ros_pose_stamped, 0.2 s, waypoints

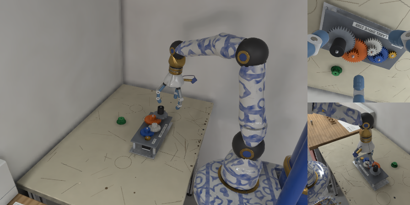R 375 -240 206, 5 -2 -100, 31 95 0, 87, tips 0 -52 147, 45 26 146, -45 26 147. Base. Camera 293 730 785, 14 -84 -52, -98 -19 4
pose: {position: {x: 0.3750, y: -0.2400, z: 0.2055}, orientation: {x: 0.155, y: 0.988, z: -0.004, w: 0.028}}
gripper: {position: 0.0874}
thumb: {thumb_x: 0.0000, thumb_y: -0.0519, thumb_z: 0.1466}
index: {index_x: 0.0448, index_y: 0.0256, index_z: 0.1465}
middle: {middle_x: -0.0446, middle_y: 0.0259, middle_z: 0.1468}
base: {forward: 0.0000, left: 0.0000, turn_left: 0.000}

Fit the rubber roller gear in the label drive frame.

pose: {position: {x: 0.3712, y: -0.2375, z: 0.2065}, orientation: {x: 0.155, y: 0.988, z: -0.002, w: 0.024}}
gripper: {position: 0.0886}
thumb: {thumb_x: 0.0000, thumb_y: -0.0524, thumb_z: 0.1466}
index: {index_x: 0.0458, index_y: 0.0259, index_z: 0.1464}
middle: {middle_x: -0.0454, middle_y: 0.0265, middle_z: 0.1468}
